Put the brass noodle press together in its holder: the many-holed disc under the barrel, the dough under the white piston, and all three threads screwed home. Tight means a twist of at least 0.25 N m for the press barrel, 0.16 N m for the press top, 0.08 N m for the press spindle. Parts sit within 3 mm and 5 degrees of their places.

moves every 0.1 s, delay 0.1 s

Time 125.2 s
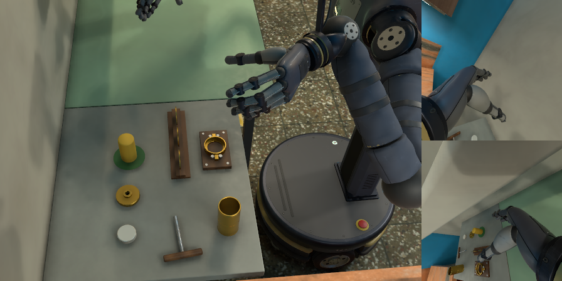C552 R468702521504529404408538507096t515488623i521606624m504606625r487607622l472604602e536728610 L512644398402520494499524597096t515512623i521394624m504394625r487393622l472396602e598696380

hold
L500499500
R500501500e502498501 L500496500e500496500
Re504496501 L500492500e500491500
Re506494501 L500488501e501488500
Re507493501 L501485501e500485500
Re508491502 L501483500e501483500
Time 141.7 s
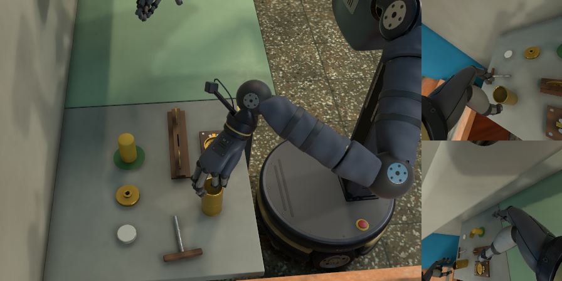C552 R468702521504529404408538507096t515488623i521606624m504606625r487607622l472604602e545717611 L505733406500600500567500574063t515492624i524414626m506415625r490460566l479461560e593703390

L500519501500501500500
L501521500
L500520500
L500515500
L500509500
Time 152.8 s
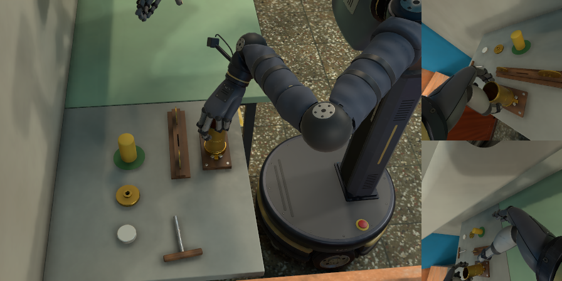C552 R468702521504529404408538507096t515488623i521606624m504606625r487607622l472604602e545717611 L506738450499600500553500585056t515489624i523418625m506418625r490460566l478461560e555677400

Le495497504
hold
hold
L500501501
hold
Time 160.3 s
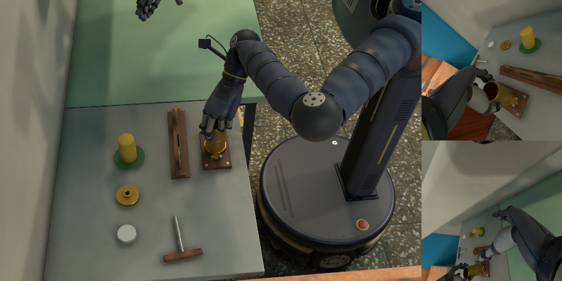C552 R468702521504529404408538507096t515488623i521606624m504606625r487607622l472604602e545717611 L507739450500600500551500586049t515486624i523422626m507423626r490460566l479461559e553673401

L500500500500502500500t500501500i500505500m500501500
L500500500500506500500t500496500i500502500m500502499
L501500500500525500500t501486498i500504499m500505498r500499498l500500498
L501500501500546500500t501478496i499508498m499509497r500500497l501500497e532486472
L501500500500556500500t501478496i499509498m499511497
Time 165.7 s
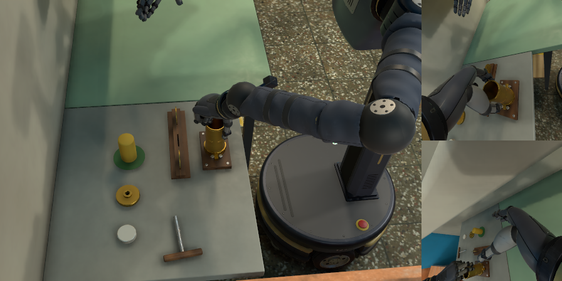C552 R468702521504529404408538507096t515488623i521606624m504606625r487607622l472604602e545717611 L507739450501600500572499430056t515489624i523418625m506417625r490459565l479461559e579660385

L501500499500472500500
L500499500500472501500
L499500501500469500500
L499500501500462500500
L499500500500456500500e476508511
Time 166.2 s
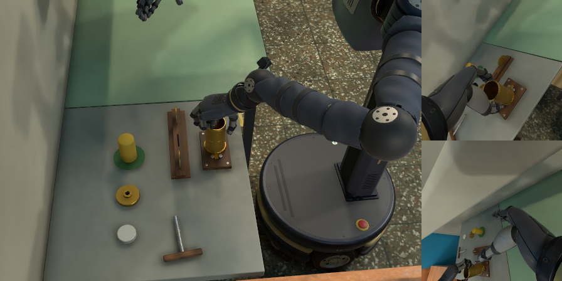C552 R468701521504529404408538507096t515488623i521606624m504606625r487607622l472604602e545717611 L507739450501600500596499473056t515489624i523418625m506417625r490460566l479461560e579664384

L499500500500451500500
L499500500499446500500e455508526
L500500501499443500500
L500500501499443500500e455512536
L501501501499460499500
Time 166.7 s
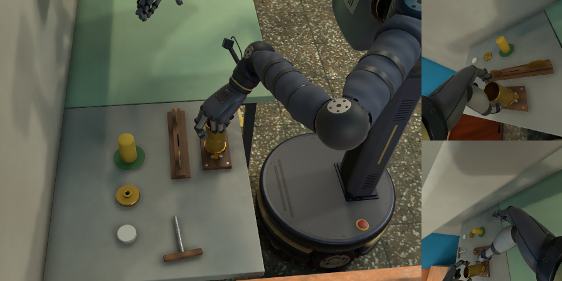C552 R468702521504529404408538507096t515488623i521606624m504606625r487607622l472604602e545717611 L506739450499600501570500571056t515489624i523418625m506417625r490460566l479461560e555670399

L501500500499483499500
hold
hold
hold
hold
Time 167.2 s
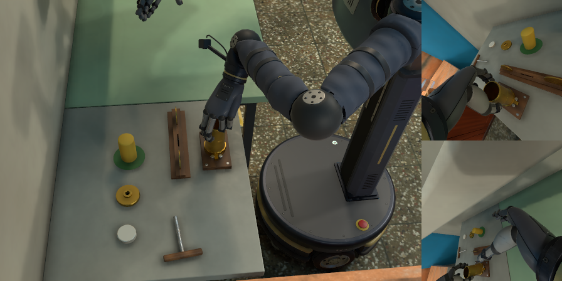C552 R468701521504529404408538507096t515488623i521606624m504606625r487607622l472604602e545717611 L507739450499600500549500587056t515489624i523418625m506417625r490460566l479461560e552672402

hold
L500501501
hold
hold
Lt500498500i500502500m500501500
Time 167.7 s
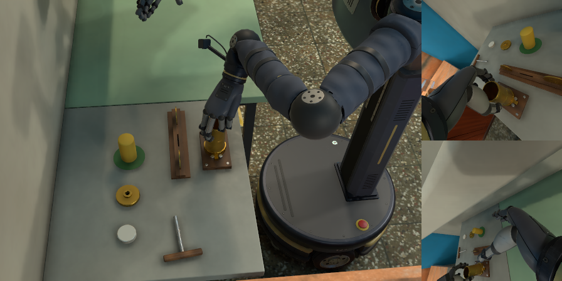C552 R468702521504529404408538507096t515488623i521606624m504606625r487607622l472604602e545717611 L507739451500600500550500587056t515489624i523418625m506417625r490460566l479461560e552672402

L500500500500501500500t500495500i500505500m500505500
L500500500500502500500
Lt500495500i500505500m500505500
L500499499500501500500t500501500i500505500m500505500
L500500499500505500500i501500500m500505500
L500500500500525500500t500496500i500501500m500501500
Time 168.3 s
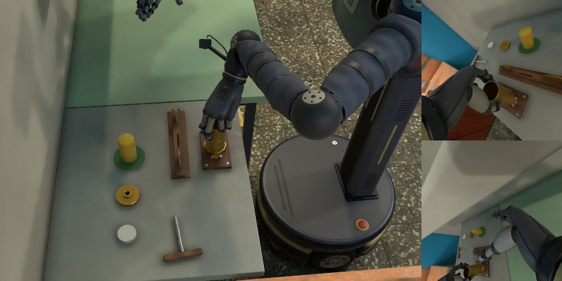C552 R468702521504529404408538507096t515488623i521606624m504606625r487607622l472604602e545717611 L507739450500600500552500586048t515486624i523423625m506423625r490460566l479461560e552672401

L501500501500547500500t501485498i500504499m500502499r500500498l500500498e532489473
L501500500501556500500t501477496i499509498m500507498r500500497
L501500499501556500500t501477495i499510498m500509497l501500497e546489471
L500499499500552500500i499512498m500511497r500500497
Re500500500 L500499500500547500500r500500497l501499498e530486485
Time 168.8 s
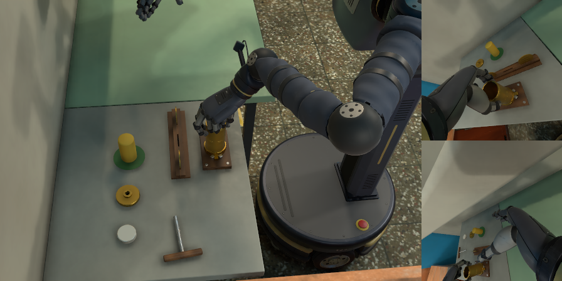C552 R468701521504529404408538507096t515488623i521606624m504606625r487607622l472604602e545717611 L507739450501600500599499513044t516483624i524424625m506424625r491460564l479461557e573666387

L500499500501541500500r500500497l500500498
L500499500501534500500t500478496r500500497l500500498e512487495
L500499500501529500500
L500499500501527500500r500500497l500499498
L500499499501526500500
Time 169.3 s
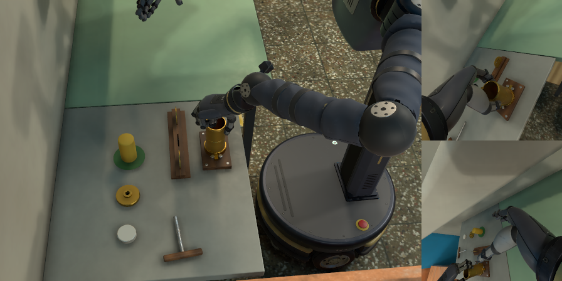C552 R468702521504529404408538507096t515488623i521606624m504606625r487607622l472604602e545717611 L507739451501600499587499451044t515483624i524424625m506424625r491460560l479460554e578660385

L500499499500526500500e497501501
L500499500500526501500r499499499l500499498e497513501
L500500500500526500500
L500499500500527500500
L500499500500533500500t500478495r500498499
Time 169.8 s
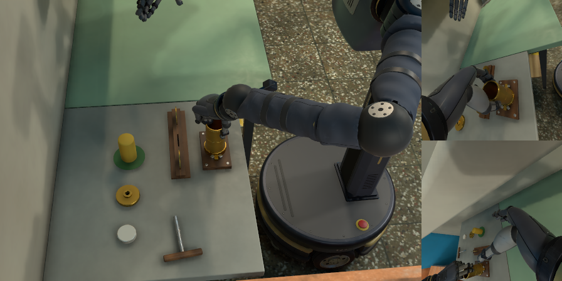C552 R468701521504529404408538507096t515488623i521606624m504606625r487607622l472604602e544717611 L507739450500600499549499413044t515483624i524424625m506424625r490460557l478459551e576663386

L500499500500541500500
L500499501500547500500
L500499501500552500500e464508522
L500499501500556500500
L500499501500558500500e458502533
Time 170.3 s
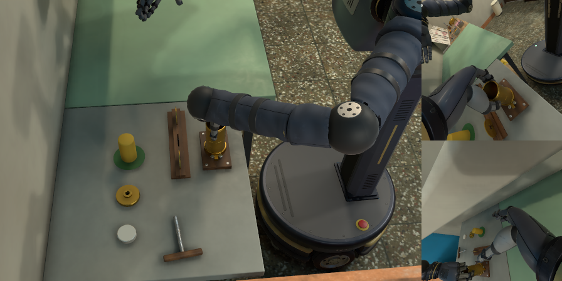C552 R468701521504529404408538507096t515488623i521606624m504606625r487607622l472604602e544717611 L507739450500600500477500403044t515483624i524424625m506424625r490458556l478459551e564668392

L500499501500558499500
L500499500499558500500e466497534
L500499500499551500500
L500499500498529499500
hold
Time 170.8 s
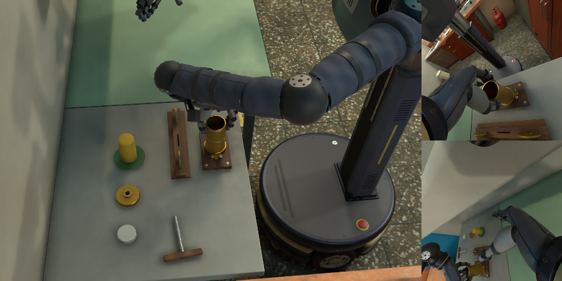C552 R468702521504529404408538507096t515488623i521606624m504606625r487607622l472604602e545717611 L507739451500600501403500477044t515483624i525424625m506424625r490458556l478459551e544669410

hold
hold
hold
hold
L501498499
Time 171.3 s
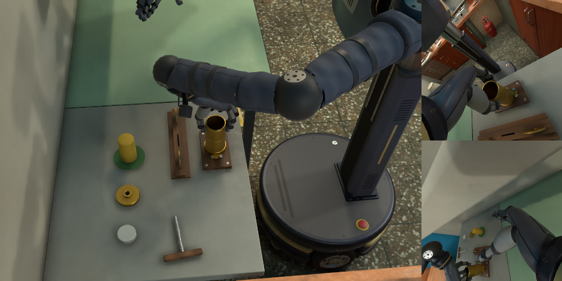C552 R468702521504529404408538507096t515488623i521606624m504606625r487607622l472604602e545717611 L507739451500600500402500479044t514483624i524424625m506424625r490458556l478459551e544668411

hold
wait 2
Lt501480496i498510498r500499499
L500498500500499500500t500491499i499505500m500505499
Lt500501500i500499500m500499500r500501500
L501498500500495500500t500502500i500498500m500498500r500501500
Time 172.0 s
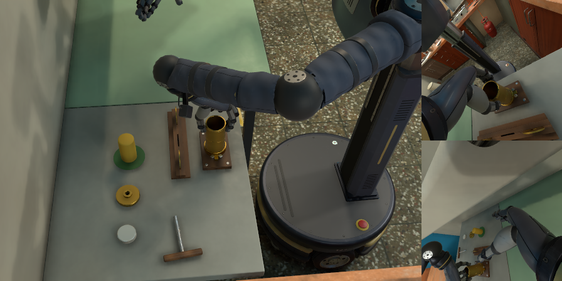C552 R468702521504529404408538507096t515488623i521606624m504606625r487607622l472604602e545717611 L507739450500600500402500479045t514483624i524424625m506424625r490457556l478459551e544668410

L501499500500475501500t500503500i500497500m500497500e510499487
L501500500500453501500t500503500i500496500m500497500
L501500499500444500500t501504500i500496500m500496500r500500503l500501502e533501467
L501500498501442500500t501503500r500501503l500502505
L501500499501442500500t501501500r500501507l500501504e543497466
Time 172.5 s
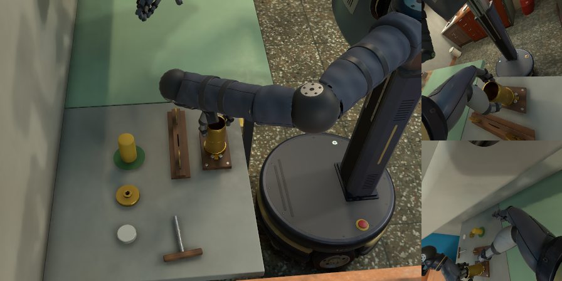C552 R468702521504529404408538507096t515488623i521606624m504606625r487607622l472604602e545717611 L507739450500600499431499428054t514488624i524419625m506419625r490458557l478459551e553668401

L501500500500443500500
L501500501500445500500i499500500r500500503l500500502e540491475
L501500500501448501500r500500502
L501500500501456501500r500500502e526486488
L501500500501465501500l501500502
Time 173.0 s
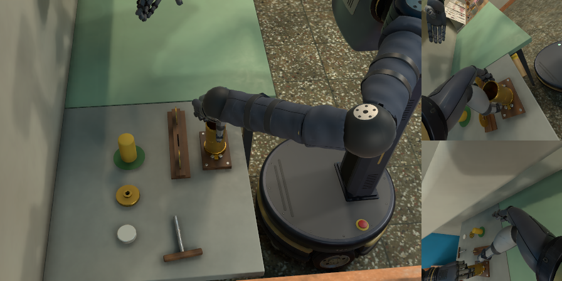C552 R468702521505529404408538507096t515488623i521606624m504606625r487607622l472604602e544717611 L507739450501600499529499404056t515489624i524418625m506418625r490459563l478460556e574665387

L500500501500471501500r500500502
L501500501500472500500
L500499501500472500500l500500501e507502497
L500500501500472500500
L500500500500471500500
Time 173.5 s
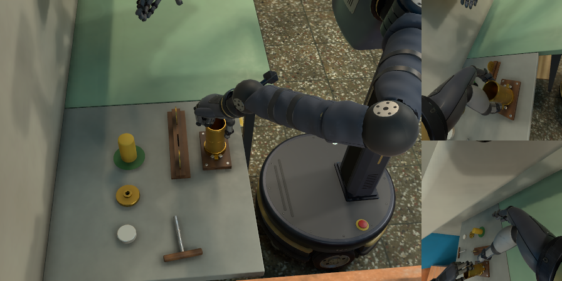C552 R468702521504529404408538507096t515488623i521606624m504606625r487607622l472604602e545717611 L507739450500600500577500437056t515489624i523418625m506418625r490459566l479460558e579661384

L500500500500471500500l500501501
L499500500500466500500
L499500500500459501500
L499500501500454501500e471507513
L499500501500449500500
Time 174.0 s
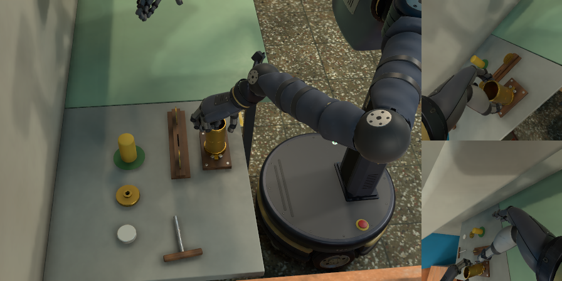C552 R468701521504529404408538507096t515488623i521606624m504606625r487607622l472604602e545717611 L507739450500600500600500495056t515489624i523418625m506418625r490459566l478461560e576667385

L499500501499444499500
L499500500499442499500e453512533
L500500500499448499500
L501500501499469499500
L501500501499490499500
